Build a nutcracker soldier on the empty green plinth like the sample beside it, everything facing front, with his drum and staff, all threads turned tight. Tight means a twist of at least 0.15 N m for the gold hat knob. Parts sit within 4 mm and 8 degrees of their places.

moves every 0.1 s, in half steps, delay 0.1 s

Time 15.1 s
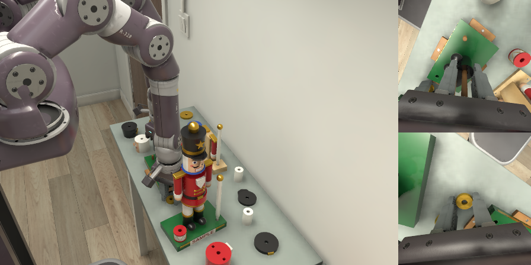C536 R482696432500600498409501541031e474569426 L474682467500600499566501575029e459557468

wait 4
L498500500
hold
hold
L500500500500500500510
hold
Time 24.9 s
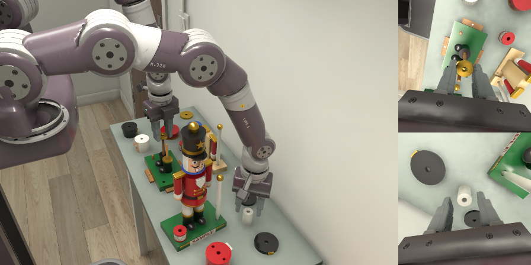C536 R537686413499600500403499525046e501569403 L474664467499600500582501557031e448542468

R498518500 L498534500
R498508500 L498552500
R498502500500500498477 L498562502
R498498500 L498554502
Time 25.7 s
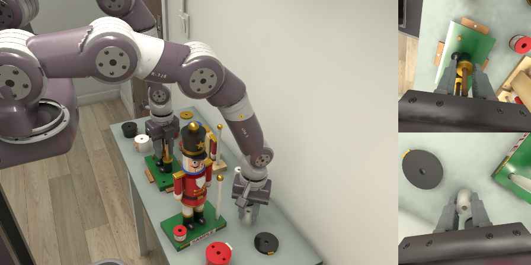C536 R537691413500600500403500525026e500574403 L474681467499600500582501557031e452557467

R498498502
R498496502500500500500
hold
hold
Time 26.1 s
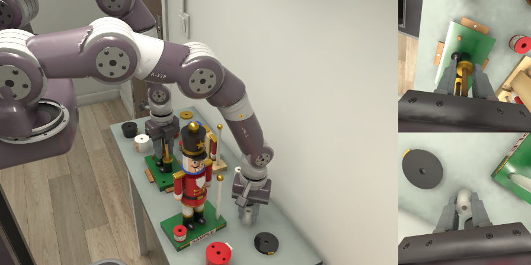C536 R537691413500600499403500525026e500574403 L474681467499600500582501557031e452557468

hold
R492472508 L498500500500500500510
R487446521500498500500
R478430543500496500500
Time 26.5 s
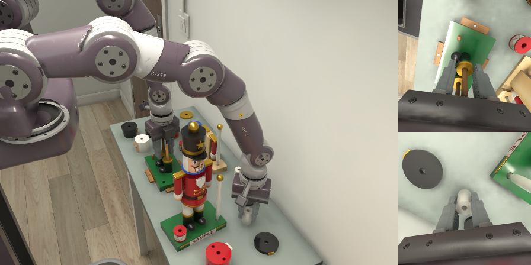C536 R537689413500600500403500525026e500572404 L474681467499600500582501557041e452557468

R471426564500494502500 L496494502
R466426572500494502500 L496470502
R462424576 L494446504
R454428574500496500500 L485434525500494500500
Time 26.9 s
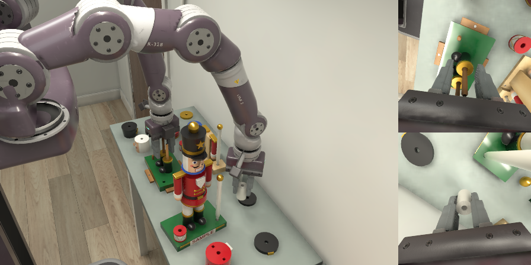C536 R532675425500600499402500521026e497557411 L474679467499600500582501557041e452555468

R446436573500494502500 L475436549500490500500
R435444569500494502500 L464442574500486500500
R423454566500494502500 L458448588500484500500
R411466561500494502500 L455452592500484502500
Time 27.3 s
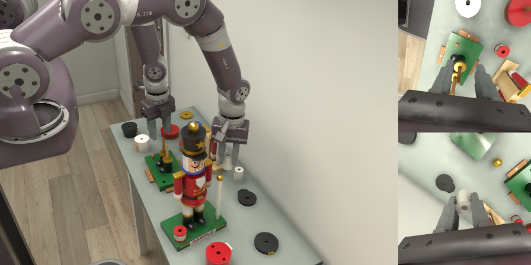C536 R523663438500600499402500518026e489544421 L471667474500600499579501561041e447542474

R405476553500494502500 L456454588500484502500e459462560
R400486545500494500500 L464462574500486502500
R398494539 L471472554502490502500
R396498537502494502500 L483484529
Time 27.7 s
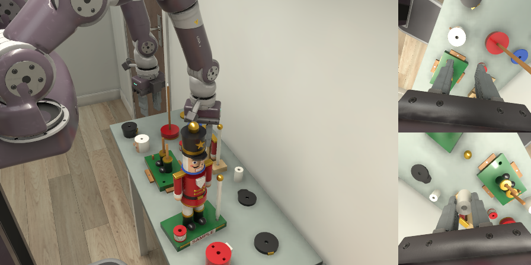C536 R502656451501600499401501514026e478536430 L462656494500600498571502570041e439533487

R400498535502494502500
R417498526500496502500
R437498519
R464500510500498502500
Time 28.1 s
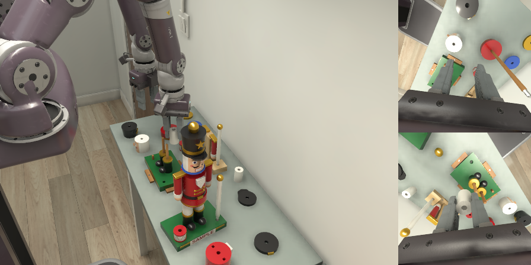C536 R482656458501600499401501510026e467533438 L460654498499600499569501572041e437531489

hold
hold
hold
R498498498
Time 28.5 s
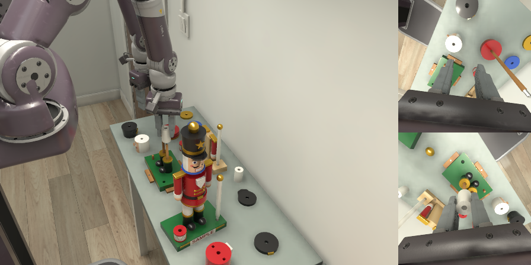C536 R478656460500600499400500509026e464533440 L460654498499600499570501572041e437531489

hold
R498498496
R498498496
hold
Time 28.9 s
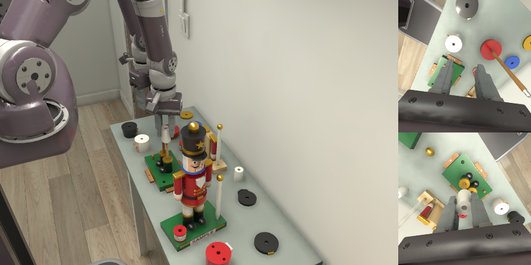C536 R478656460500600499400500509026e464532440 L460654498499600499570501572041e437531489

hold
R500510498
R500520498502500498500
R500520500
R498518500
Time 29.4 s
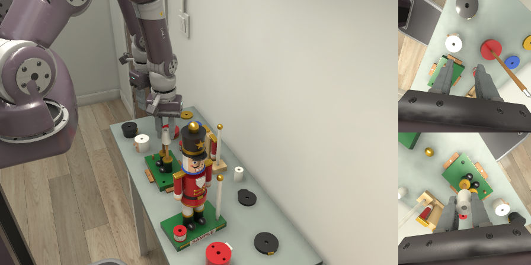C536 R478658460500600499400500510026e465534440 L460654498499600499570501572041e437531489

R498520498
R498528498
R498544498
R500556498
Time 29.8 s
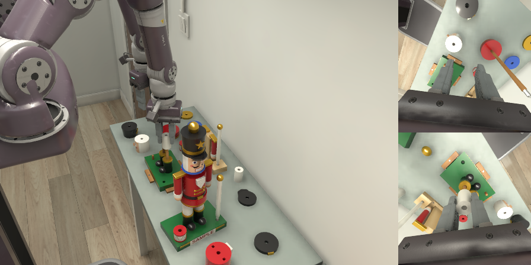C536 R478663460501600499400501509026e465539442 L460654498499600499570501572041e437531489

R500550498 L500498498
R498534498
R498516498
hold
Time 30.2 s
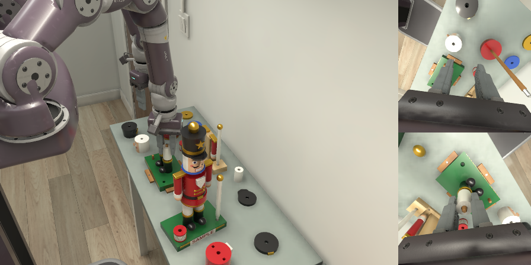C536 R478674460501600499400501509026e467548444 L460654498499600499570501572041e437531489

hold
hold
R498500498500500500510 L514504495
L532514492
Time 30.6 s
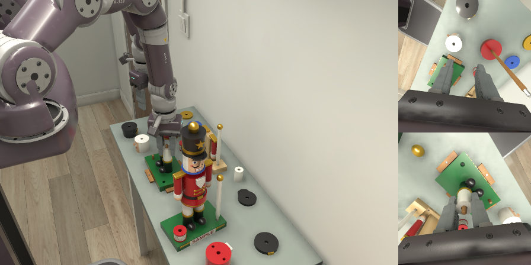C536 R478674460501600500400501509026e467549444 L460654498499600499570501572041e437531489

L552538489
R500492498 L561560487500500498511
R500472498 L567572487
R502450498 L567574487
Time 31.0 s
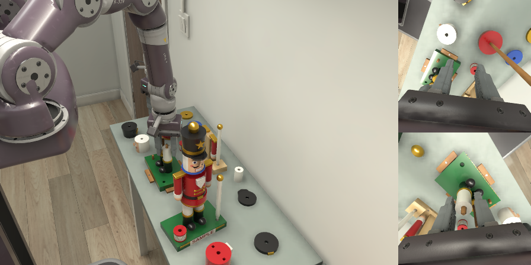C536 R478674460501600500400501510036e467548444 L470662496499600499569502572046e444540488

R512436497 L565572487502500500500
R530438494502504500509 L563570487
R560466491504506500500 L552556489502500498500
R586498490506506502500 L538542492
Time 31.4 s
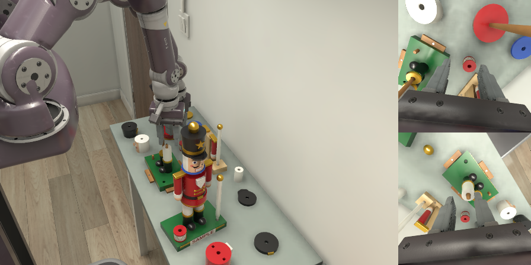C536 R481662459501600501401501510036e467538440 L484678494498600500569502572052e453559486

R598514489508506502500 L522522495
R600518489508506500500
R598518491508508498500
R598520489506508496500
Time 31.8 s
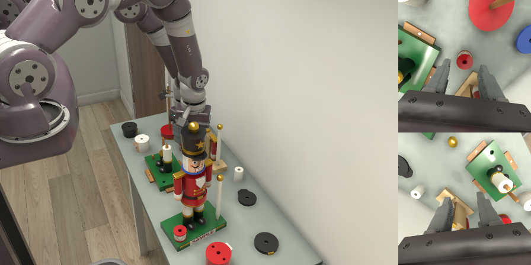C536 R501664458500600506401499515045e478543433 L490684493498600500569501572052e455567485

R600520489506508496500
R600522489506506498500
R594532491508506498500
R582542492508506498500
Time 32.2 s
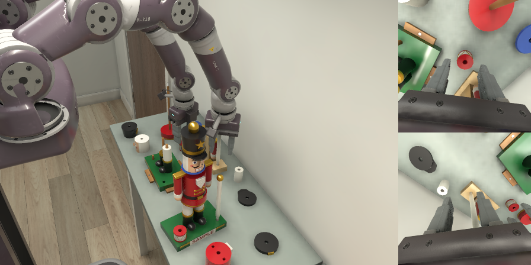C536 R522668456501599510402499520045e488553427 L489684493499600500569501572052e455566485

R550548493506506498500
R522546497504506496500
R504528500
R498508500
